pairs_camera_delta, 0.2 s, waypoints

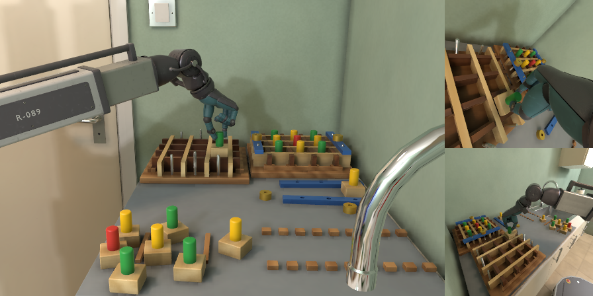R -5 -38 1154, 2 96 28, 83 -17 53, 2, tips 16 30 122, 16 61 122, 7 33 70, -8 28 64, -17 31 56. Base. Camera 1338, 1 -96 -29

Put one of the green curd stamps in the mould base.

position x=+0 y=+6 z=+2 grip=-2 thumb thumb_x=+1 thumb_y=+15 thumb_z=-5 index index_x=+1 index_y=-11 index_z=-3 middle middle_x=+0 middle_y=+0 middle_z=+1 ring ring_x=+0 ring_y=+0 ring_z=-1 little little_x=+0 little_y=+0 little_z=+1 | base forward=+0 left=+0 turn_left=+0.0
